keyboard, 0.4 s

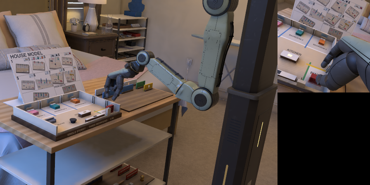R -86 546 1634, -20 96 -19, -75 -3 66, 11, tips 19 35 148, 21 78 150, 8 52 89, -13 49 79. Base. Camera 658, 3 30 95, 100 -10 0

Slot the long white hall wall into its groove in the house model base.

> r1 z20 thumb 0 -20 3 index 1 22 3 middle -2 6 25
